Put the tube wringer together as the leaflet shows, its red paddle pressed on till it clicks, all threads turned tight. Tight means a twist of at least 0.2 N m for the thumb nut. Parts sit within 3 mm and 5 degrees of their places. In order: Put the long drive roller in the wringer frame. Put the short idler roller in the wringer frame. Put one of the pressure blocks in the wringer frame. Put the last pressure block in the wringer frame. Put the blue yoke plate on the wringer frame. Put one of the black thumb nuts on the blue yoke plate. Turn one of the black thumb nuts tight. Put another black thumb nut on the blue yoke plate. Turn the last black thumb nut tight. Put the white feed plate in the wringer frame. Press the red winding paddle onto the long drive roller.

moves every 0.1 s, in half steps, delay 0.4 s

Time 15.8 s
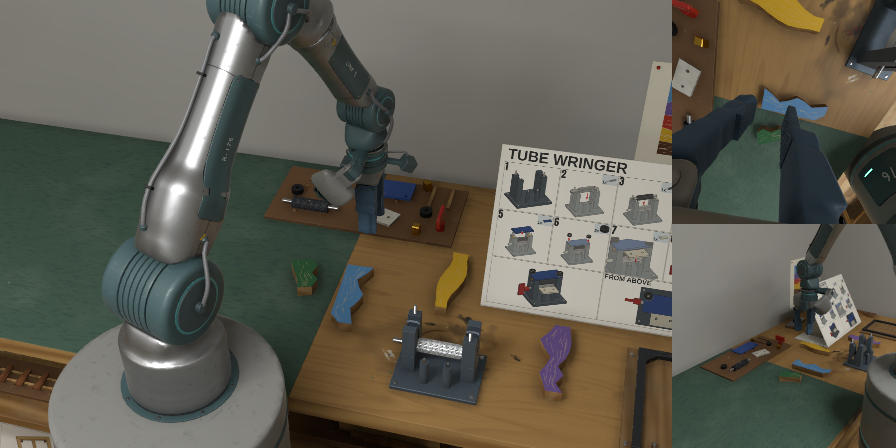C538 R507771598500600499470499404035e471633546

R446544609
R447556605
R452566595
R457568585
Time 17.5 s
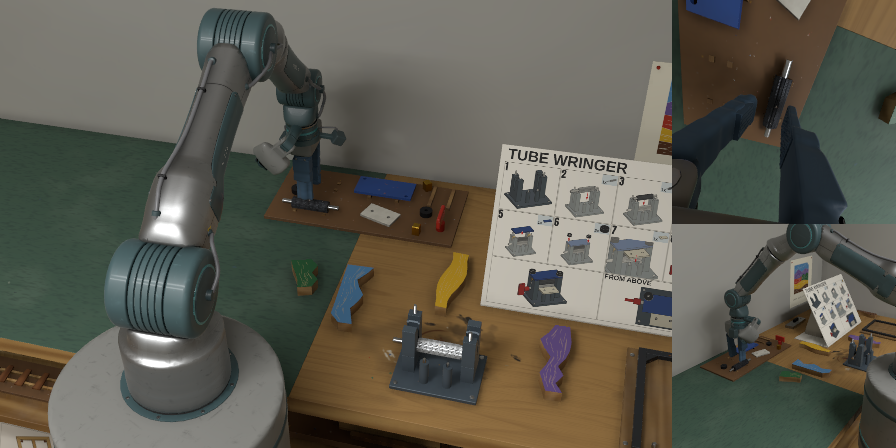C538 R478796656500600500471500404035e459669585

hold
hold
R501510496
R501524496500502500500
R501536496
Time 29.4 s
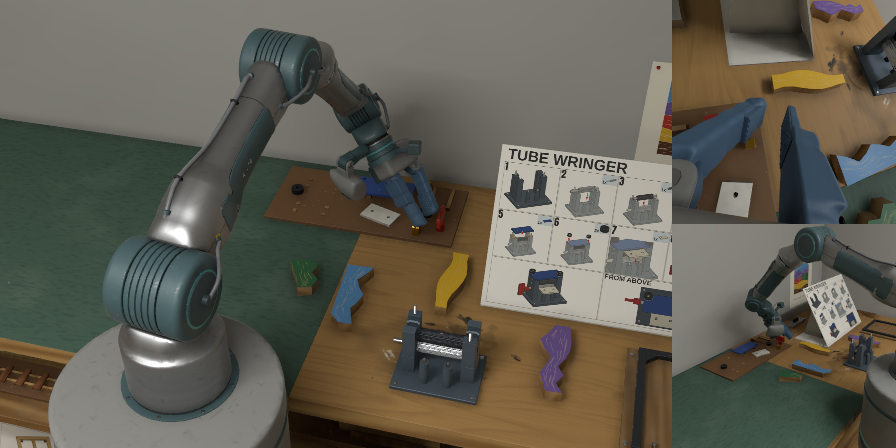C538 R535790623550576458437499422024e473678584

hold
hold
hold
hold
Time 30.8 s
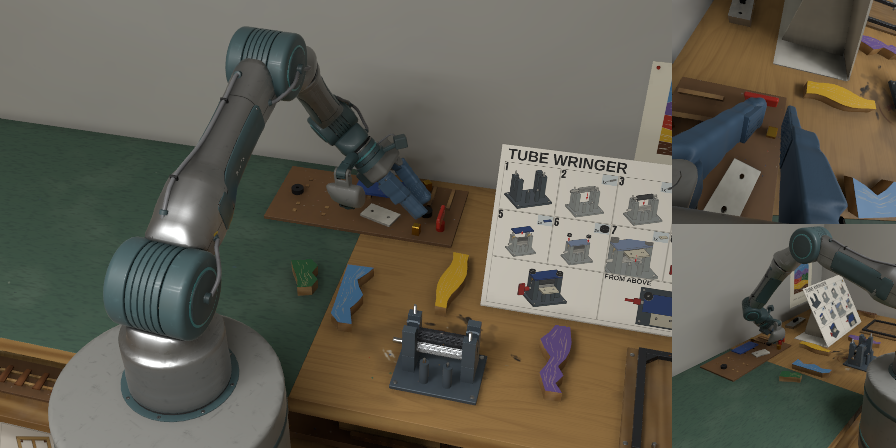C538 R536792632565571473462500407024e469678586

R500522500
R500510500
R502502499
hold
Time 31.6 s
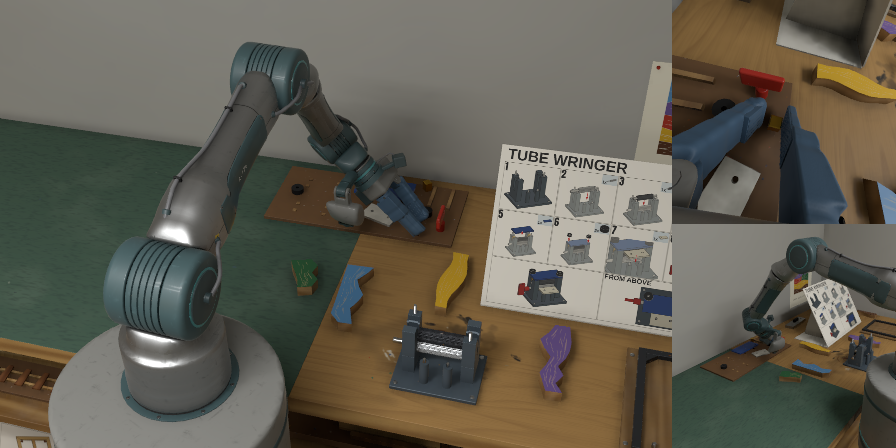C538 R535803632565572473463499407024e470686588

hold
hold
R501482497
R500464496
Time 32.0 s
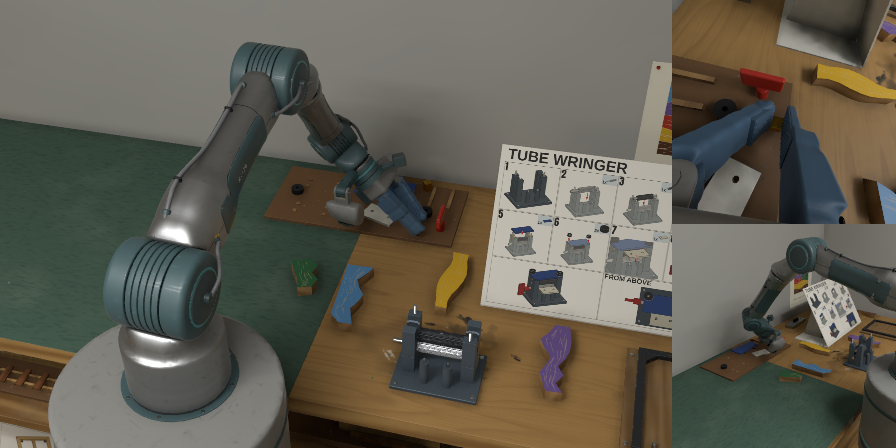C538 R535803632565572473463499407014e470686588

R498438486500504500500
R495420472500512500500
R493408447500526500500
R491404425500536500500
R490404413498542501500
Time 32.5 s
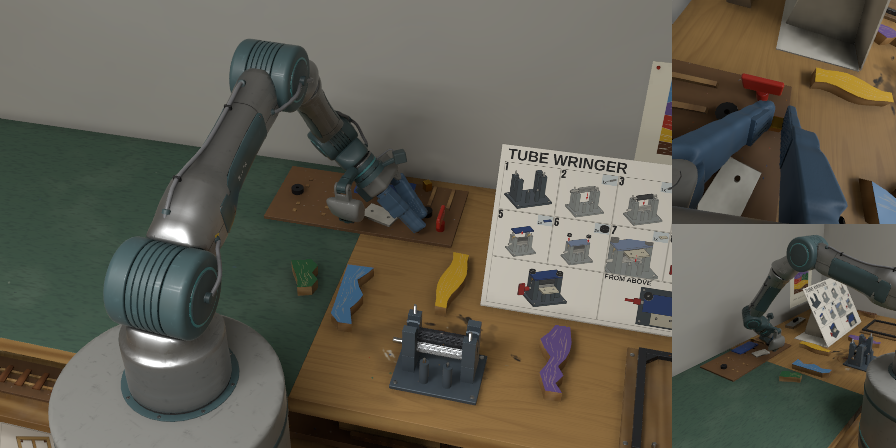C538 R535800632565571474463499407013e469683587

R488406409498544501500
R486418400498550501500
R484432389498554501500
R481454378497560500500
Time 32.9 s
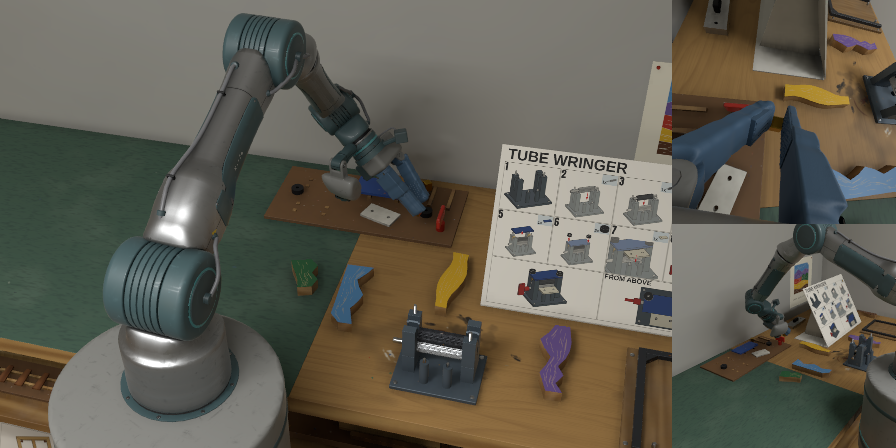C538 R534782622560572464449500414013e469669581

R480474371497564500500
R481490370497566501500
R481502371499566502500
R479512373499564502500
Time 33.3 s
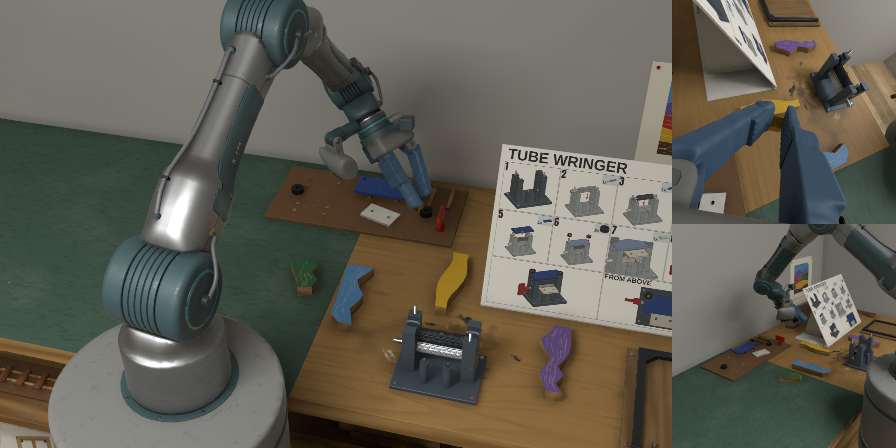C538 R531765602544572447423499436013e471656572

R479520375500562502500
R480526385498558502500
R482530398498554502500
R485532421500542500500
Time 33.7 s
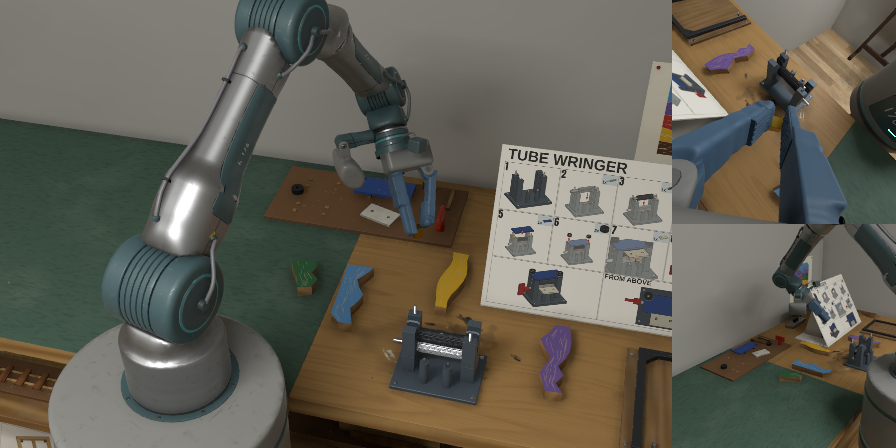C538 R527762576516571432403499476013e479650562

R490532443500530500500
R492528469500516500500
R495524489
hold
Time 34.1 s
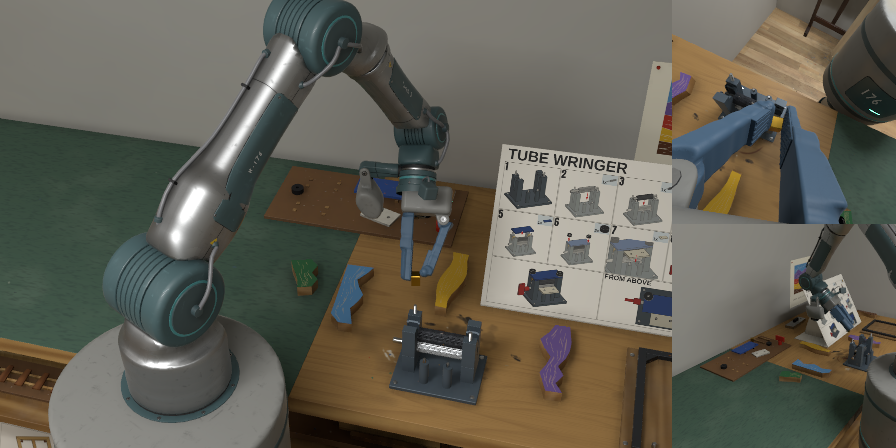C538 R523768552485571431402498519013e490649553

R497502499
hold
hold
hold
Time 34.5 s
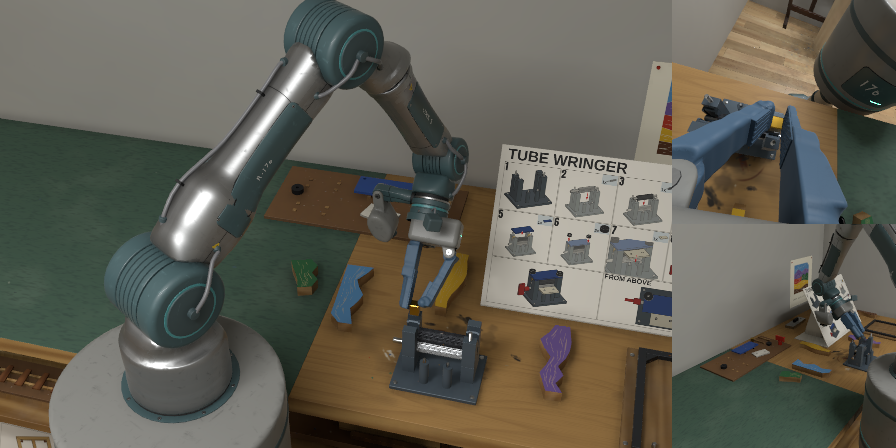C538 R522774544475571434406497533013e495651550

hold
R496498501
R492498503
hold
R496496501
hold
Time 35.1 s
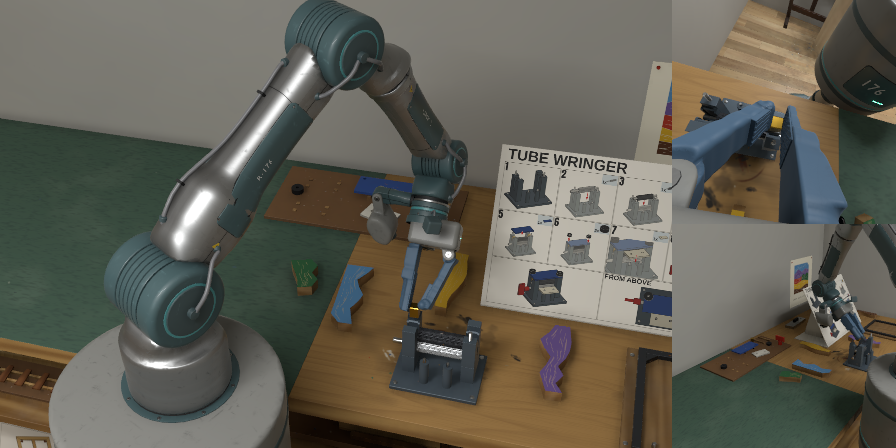C538 R522775544476571434405498532013e495652550

hold
R497506499497500491500
R496514499496502480500
R492520503494502475500
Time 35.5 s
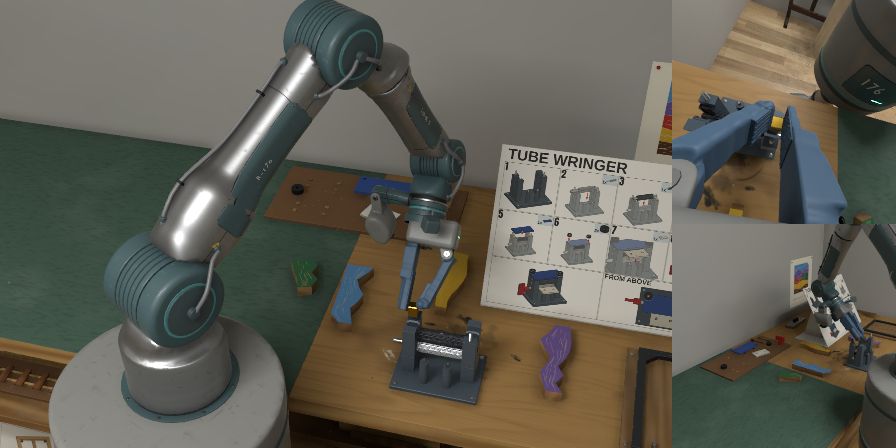C538 R522775545476571434405498532013e495652550

R494520502493500475500
R496520501494500483500
R496518499497500492500
R496510499
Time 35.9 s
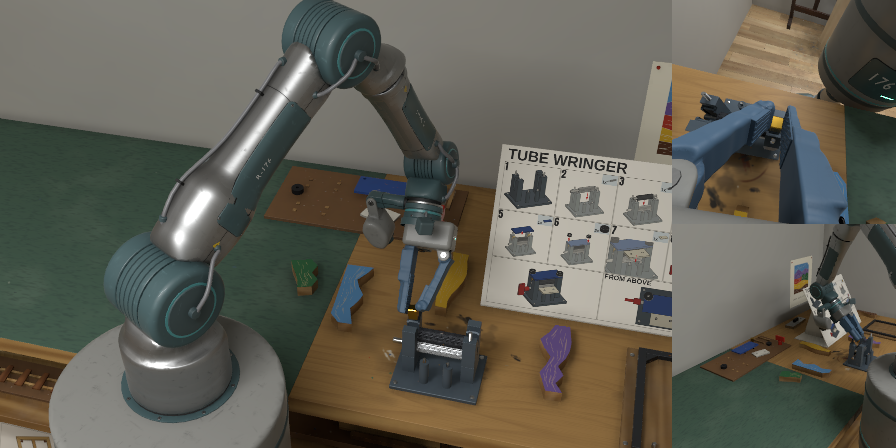C538 R521777545481571432406507533013e494652551

R496502499504500505500
R498498501506500517500
R500498500509500525500
R499500498509500525500
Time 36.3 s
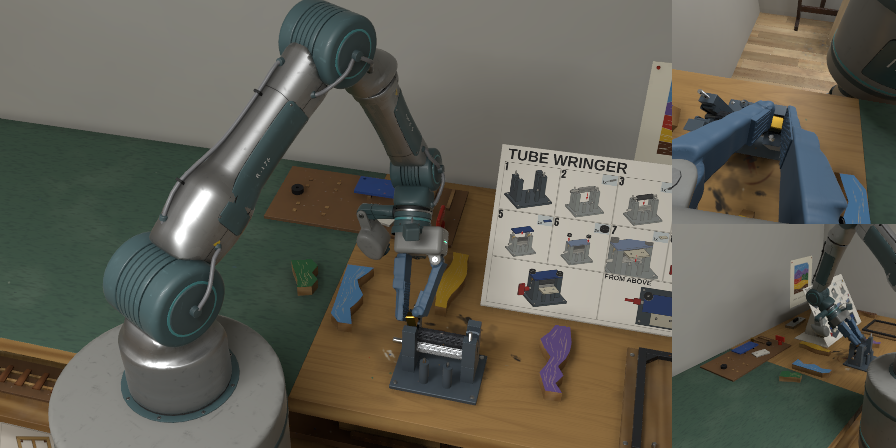C538 R521781545488570430407517533013e493654555

R499502498507500521500
R499504498
hold
R498500501
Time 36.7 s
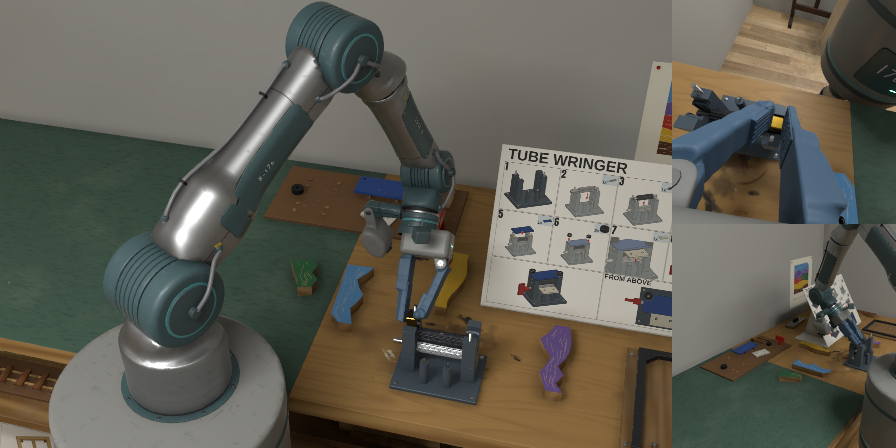C538 R521781545479571433406504533013e495655554

hold
hold
hold
R498496501500500500510
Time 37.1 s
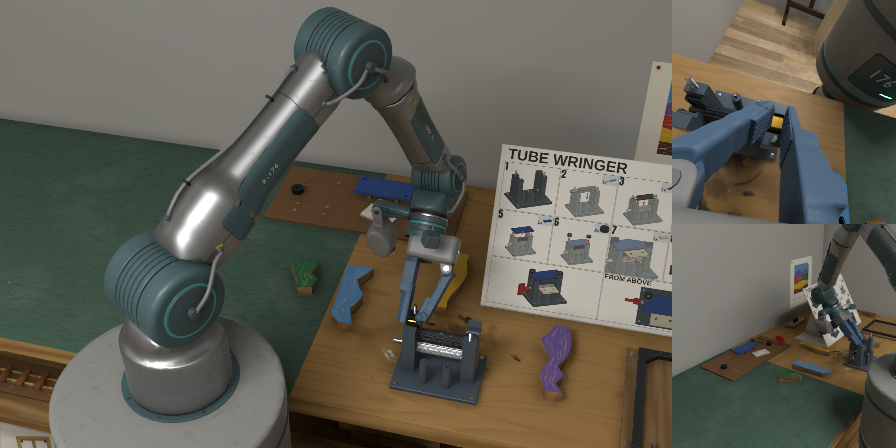C538 R521782545474571434406497533013e498657553

R498496501500500500507
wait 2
R495498498
hold
R494490500
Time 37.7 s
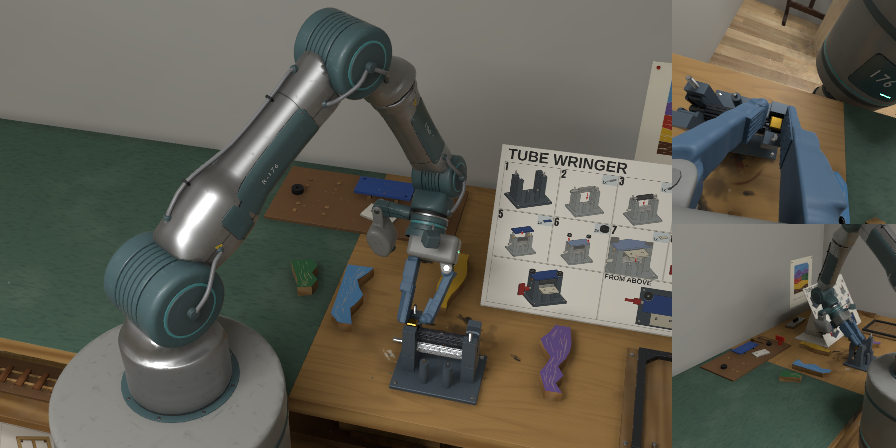C538 R521782545474571434406497533021e498657553

R496476499
R496460499
R497446499
R497446499
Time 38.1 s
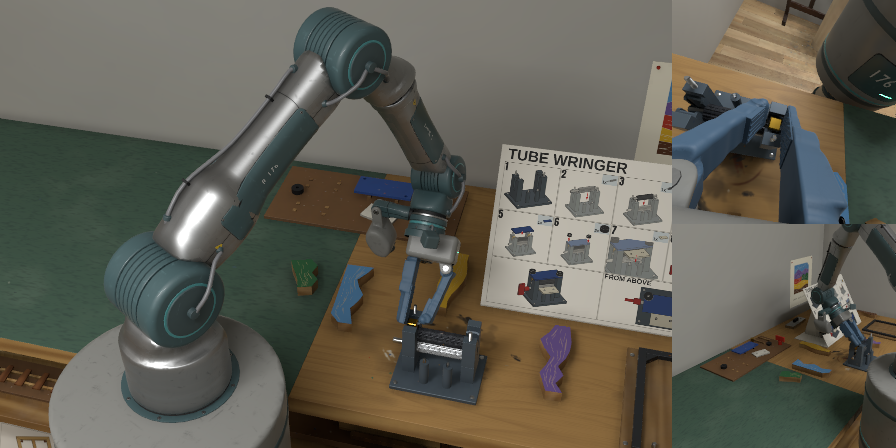C538 R521782545474571434406497533021e498657553

R497460499
R497478499
R498490501
hold
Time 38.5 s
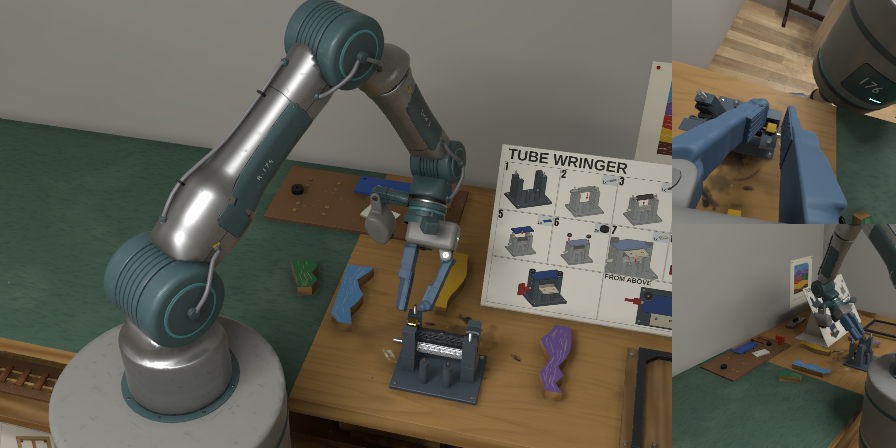C538 R521774545475571434406497533021e495652550

hold
hold
R500500513500492500503
R504502530498482501500
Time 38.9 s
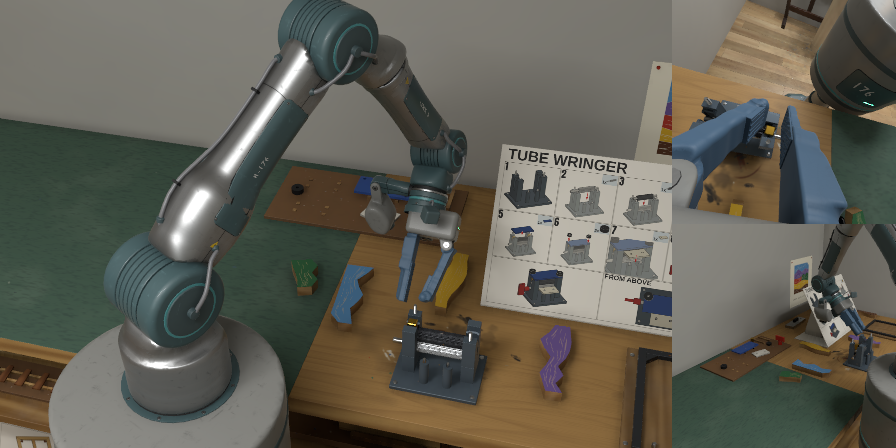C538 R521770545474571434406497533021e493649549

R511508560496466499500
R517512584494452500500
R519516604492442500500
R522516614492438497500
R524518618492434496500
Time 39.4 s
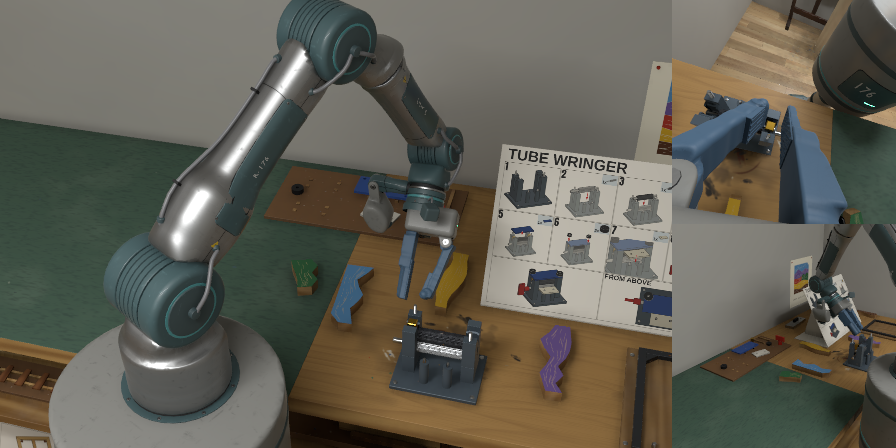C538 R522770548478570433404496528023e492650551

R526518620493434495500
R527518621493434494500
R527516623494434493500
R527516624495432493500
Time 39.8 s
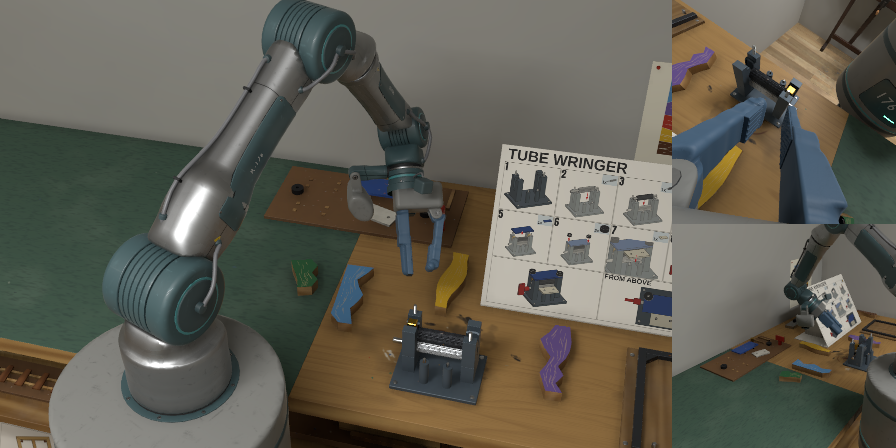C538 R526774569506566426401497489024e485659566

R526518623496432492500
R526518624497432492500
R525518627498432491500
R525516627499432491500
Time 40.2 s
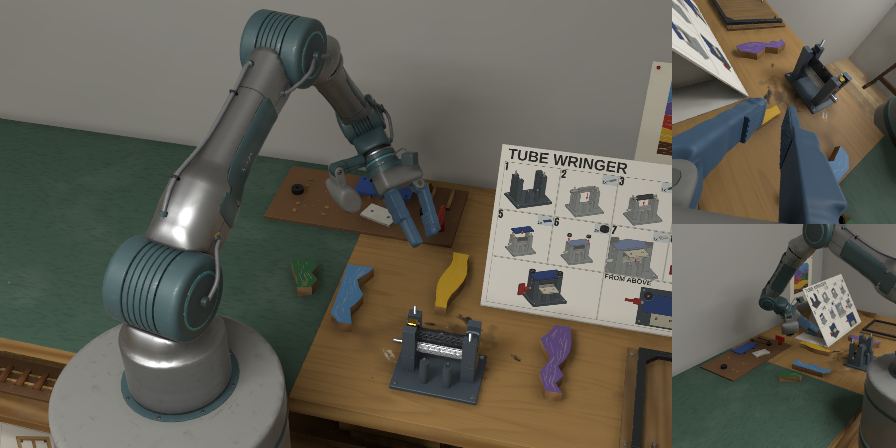C538 R532778594542562433417498445024e475669578

R525516628500432491500
R523516631501432491500
R523516627501432489500
R520516618503436491500
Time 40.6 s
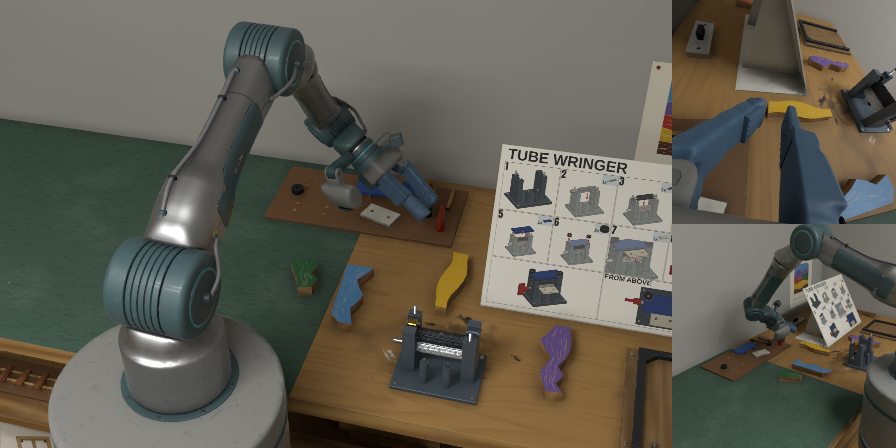C538 R537783621572557459451499413024e468676585

R516514608502442492500
R513510589502450494500
R512506571503460496500
R508504548503472497500
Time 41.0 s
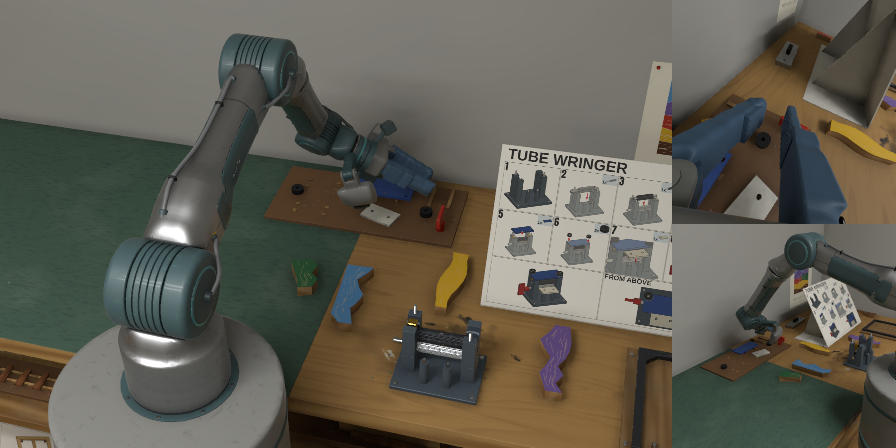C538 R542787648586551497497499400024e466683589

R505502529503480499500
R504500512
R504496502
hold
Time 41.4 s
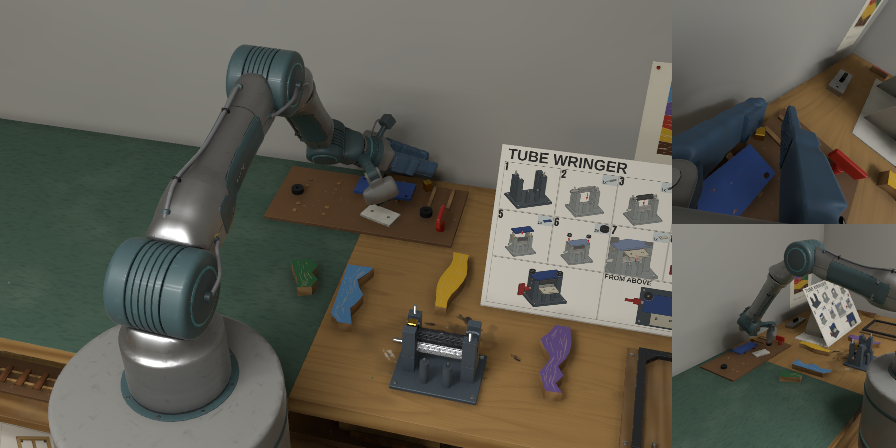C538 R544790668584548527531499405024e468688589

hold
hold
hold
R502496494
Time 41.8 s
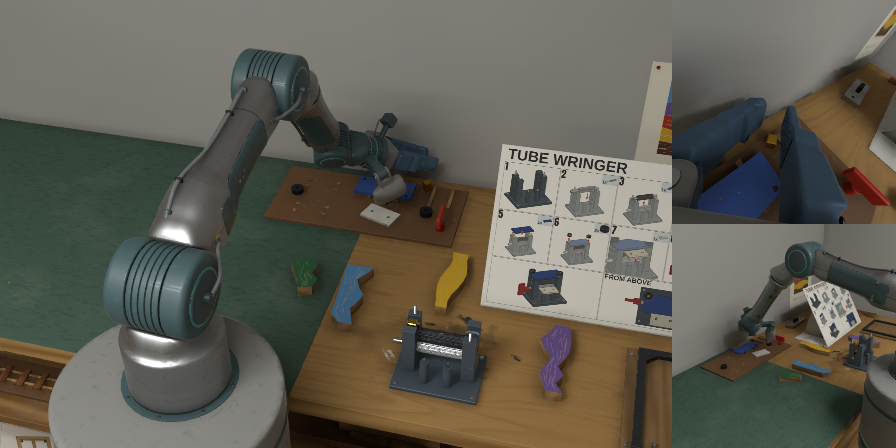C538 R545791672581547535539500408024e469689589

hold
R502496494
hold
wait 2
R500512496501498498500
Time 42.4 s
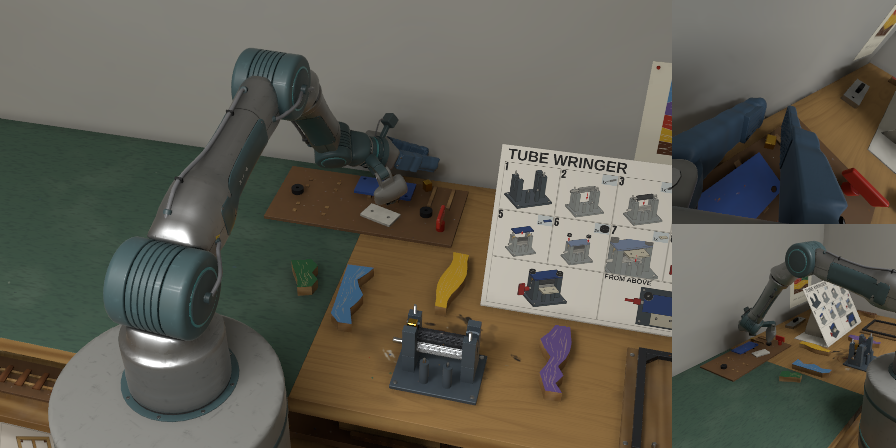C538 R545791672581547535539500408024e470689589

R501526494
R499540491501498498500
R499540493
R497534497500498500500
R498522499
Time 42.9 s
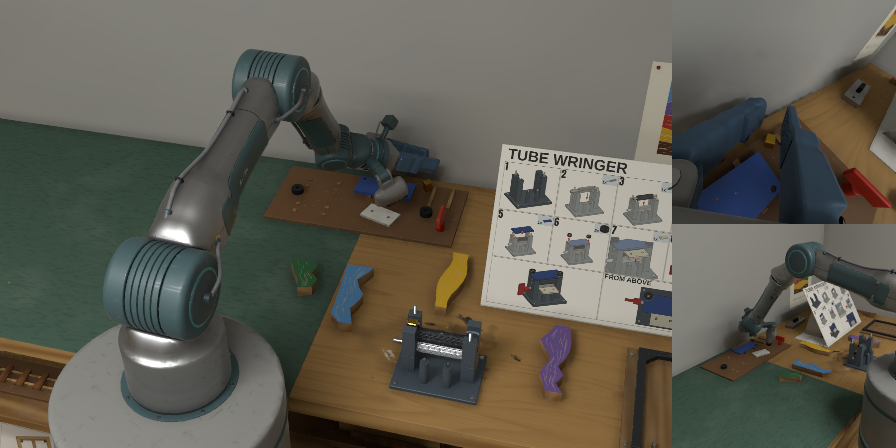C538 R545791671581547535540500408024e470690589

R500510500
hold
hold
R499496497500500500483
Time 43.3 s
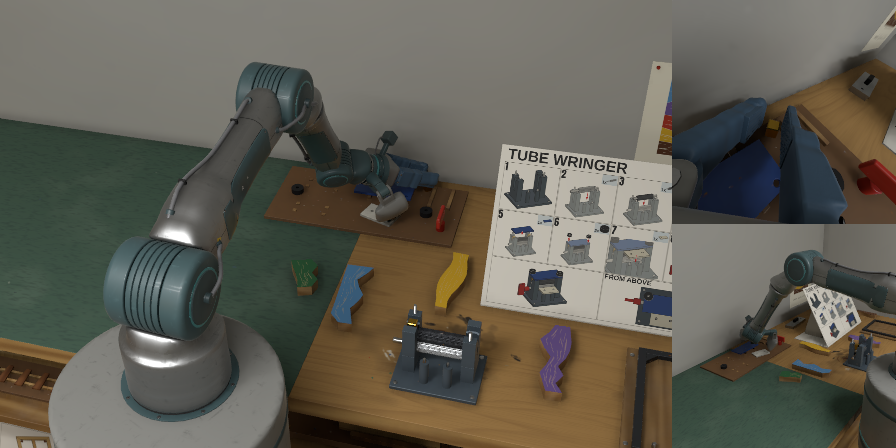C538 R545801671581546536541500409024e471696590

hold
hold
hold
hold
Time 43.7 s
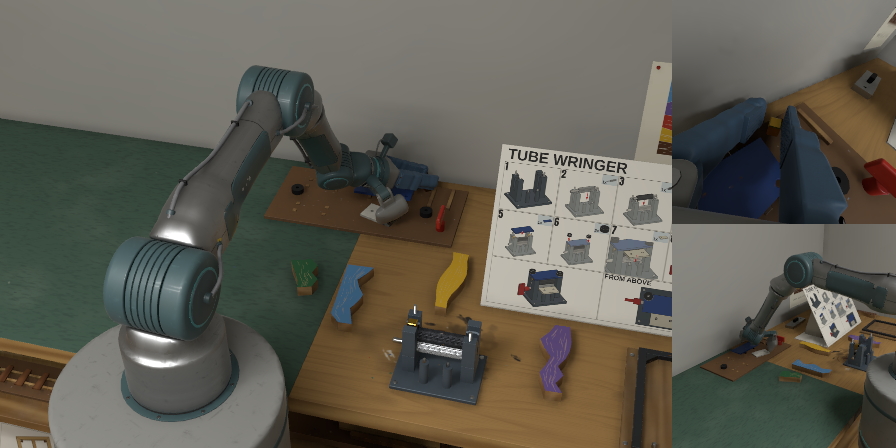C538 R545802671581546536541500409024e471698591

hold
R499480497
R501460494
R502436481
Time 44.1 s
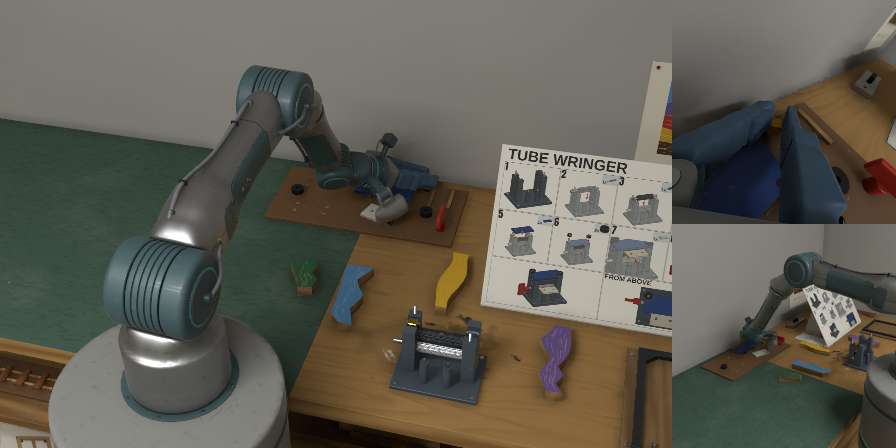C538 R545802671581546536541500409013e471698591

R504422462
R505414434
R504416409500502500500
R499424392500512500500
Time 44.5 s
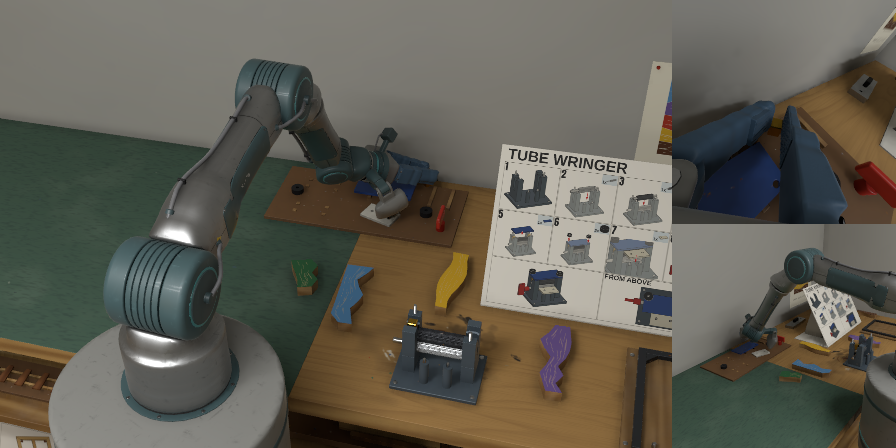C538 R545797670581546536541500409013e471695590

R491434384500528500500
R475452381500550500500
R457470378500568500500
R442486378498584500500
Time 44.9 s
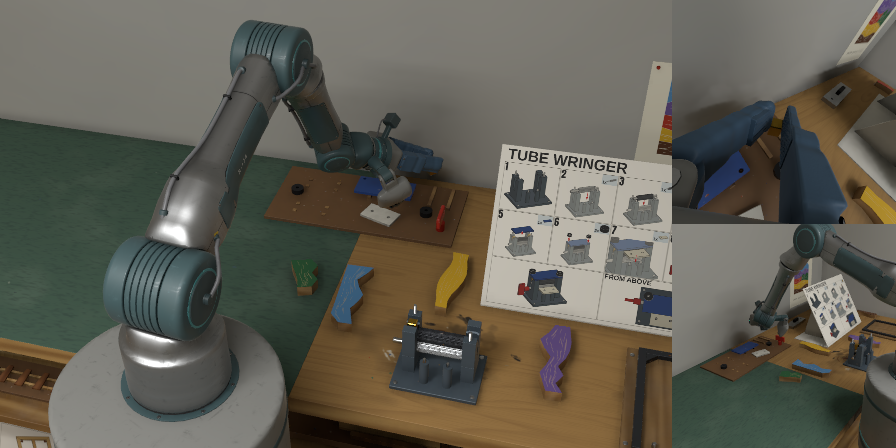C538 R546780656581546536541500409013e471674583

R432496379498592500500
R426502381498596502500
R423502383498596502500
R420502383499596503500
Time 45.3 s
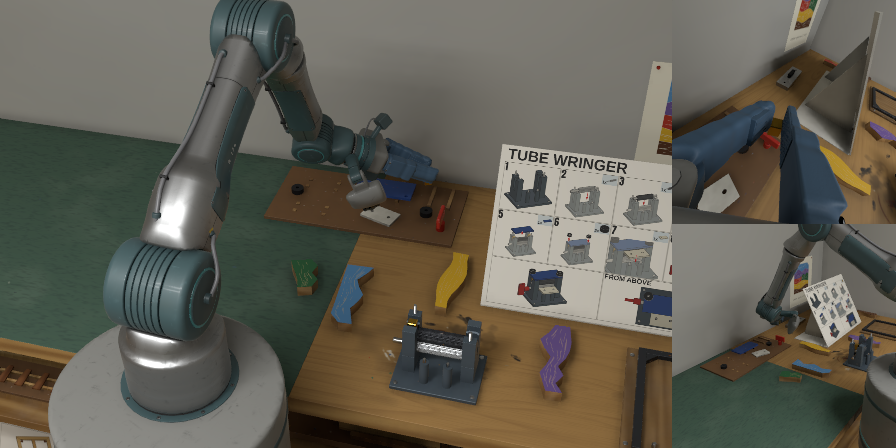C538 R540771631589546505505501400013e465661578

R418502386498596501500
R417502387498596501500
R417500391499596502500
R417500393499596502500
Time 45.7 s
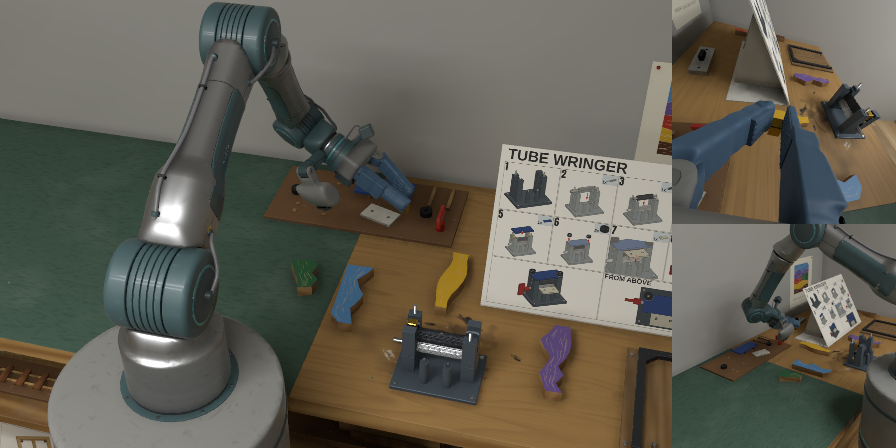C538 R525771608572546449442500418013e460666583

R419500397499596502500
R427500404500596502500
R436498412500596502500
R453498422500596502500
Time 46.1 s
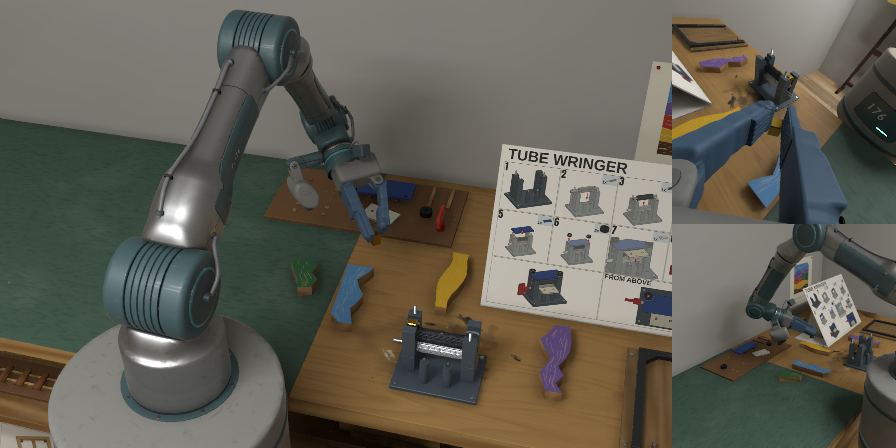C538 R508771585525546415404500472013e467669582

R470498432501596502500
R489498445501594502500
R505498454501594502500
R523498464500594500500
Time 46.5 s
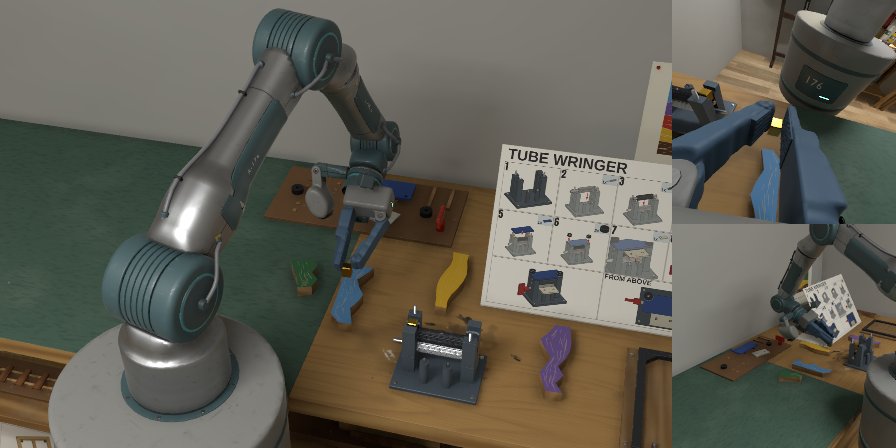C538 R493771566465545418408500539013e482666573

R538496472500594500500
R555496480502592501500
R565496485502592500500
R573496489500592500500
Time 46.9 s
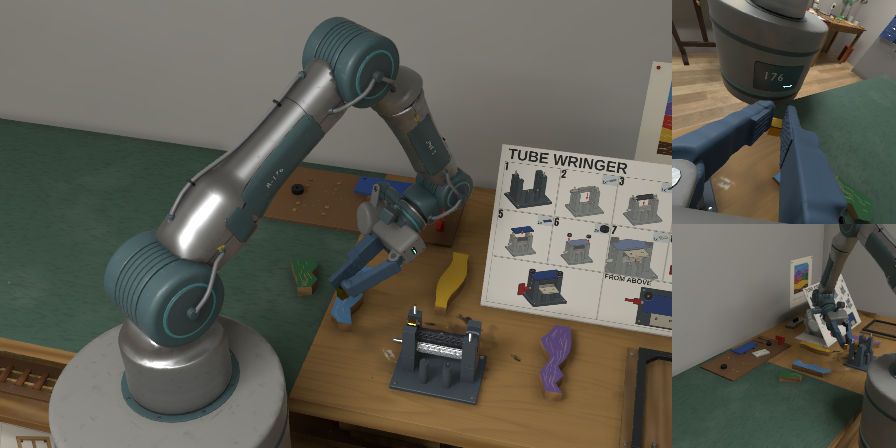C538 R492771556421545458453499588013e501661554

R575496489500592498500
R577496487499592498500
R580494487502592499500
R583494487502592499500
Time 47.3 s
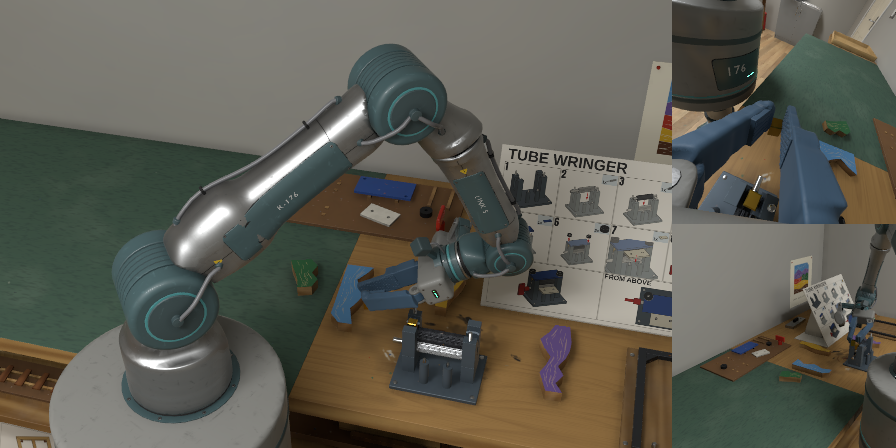C538 R505770552412544518519499598013e515659528

R585494485500592500500
R586494484500590500500
R585494482501588498500
R577496482501580498500
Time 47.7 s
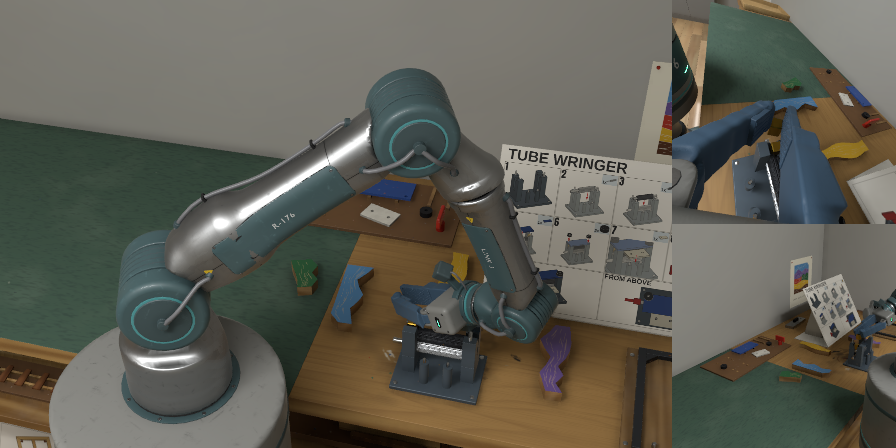C538 R523770549442544569576499565013e518656504

R565496481500570498500
R552502486500554498500
R537510490500540498500
R520518496500524500500
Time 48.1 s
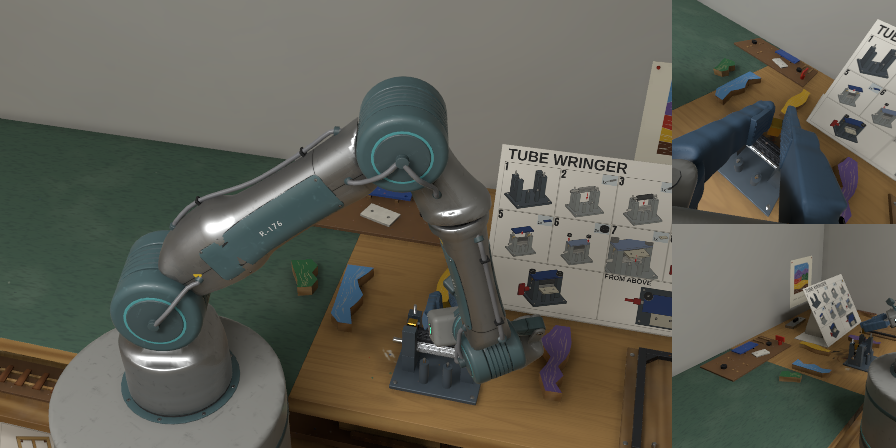C538 R541769545495544589600500505013e515651491

R504520499
hold
R496502501
hold
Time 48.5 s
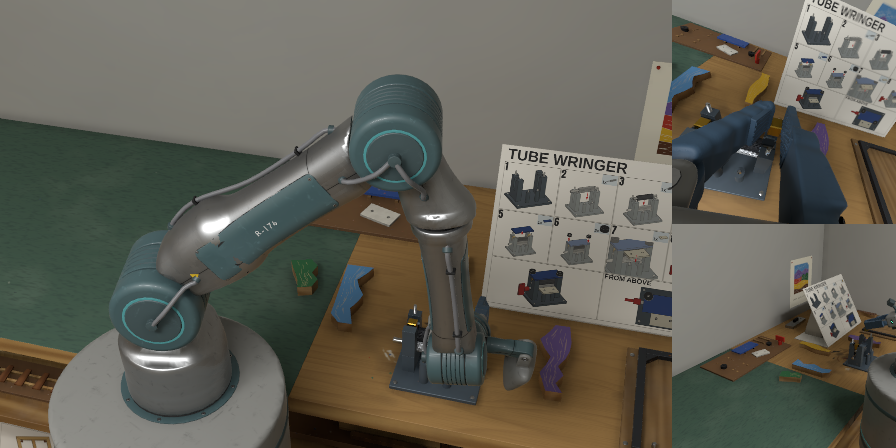C538 R551770542526545586596499472013e513649488

hold
hold
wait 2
R494496502
hold
